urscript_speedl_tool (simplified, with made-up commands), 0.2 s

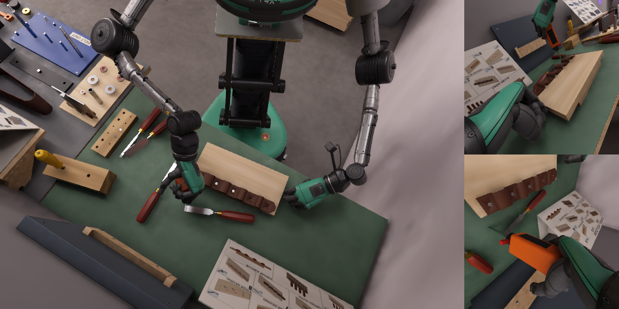R -127 737 130, -61 55 -56, 79 39 -48, 22, tips 12 5 124, 23 49 112, 5 34 86, -9 30 66, -18 16 72. L 210 879 176, -42 91 5, 81 35 48, 0, tips 21 -44 81, 18 -48 124, 6 -44 74, -10 -40 66, -22 -39 60. Base. Camera 1732, 3 94 33, 100 -4 0

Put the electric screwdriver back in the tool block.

right: speedl(in_tool([0.000, 0.000, 0.000, 0.00, 0.00, 0.00]), a=5)
right: rq_move(207)
right: set_thumb([0.000, 0.000, 0.000])
right: set_index([0.000, 0.000, 0.000])
right: set_middle([0.000, 0.000, 0.000])
right: set_ring([0.000, 0.000, 0.000])
right: set_little([0.000, 0.000, 0.000])
left: speedl(in_tool([0.000, 0.000, 0.000, 0.00, 0.00, 0.00]), a=5)
left: rq_move(255)
left: set_thumb([0.000, 0.000, 0.000])
left: set_index([0.000, 0.000, 0.000])
left: set_middle([0.000, 0.000, 0.000])
left: set_ring([0.000, 0.000, 0.000])
left: set_little([0.000, 0.000, 0.000])
set_base([0.000, 0.000, 0.00])
